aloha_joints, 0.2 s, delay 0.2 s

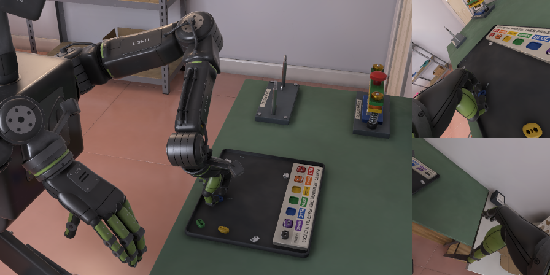R joints 114 72 -74 127 -92 95 -125, 384 -274 211, 0 0 -100, 100 0 0, 96, tips 15 -12 123, 21 106 124, 4 106 125, -13 107 122, -28 104 102. L joints 111 15 -120 105 94 -99 163, 430 138 3, 0 3 -100, -16 -99 -3, 2, tips 18 -33 106, 19 -58 108, 7 -44 66, -10 -40 60, -21 -40 54. Torso joints 246. Base. Camera 745 -843 789, -28 81 -52, 94 33 0
[1.939, 0.270, -2.100, 1.829, 1.632, -1.732, 2.844, 0.03, 0.018, -0.033, 0.106, 0.019, -0.058, 0.108, 0.007, -0.044, 0.066, -0.010, -0.040, 0.060, -0.021, -0.040, 0.054, 1.983, 1.254, -1.295, 2.223, -1.601, 1.656, -2.188, 1.00, 0.015, -0.012, 0.123, 0.021, 0.106, 0.124, 0.004, 0.106, 0.125, -0.013, 0.107, 0.122, -0.028, 0.104, 0.102, 0.246, 0.000, 0.000, 0.000]

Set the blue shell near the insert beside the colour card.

[1.970, 0.291, -2.086, 1.848, 1.636, -1.747, 2.807, 0.00, 0.018, -0.036, 0.105, 0.019, -0.054, 0.106, 0.007, -0.045, 0.065, -0.010, -0.041, 0.059, -0.021, -0.040, 0.053, 1.984, 1.254, -1.295, 2.223, -1.600, 1.656, -2.187, 1.00, 0.015, -0.012, 0.123, 0.021, 0.106, 0.124, 0.004, 0.106, 0.125, -0.013, 0.107, 0.122, -0.028, 0.104, 0.102, 0.246, 0.000, 0.000, 0.000]
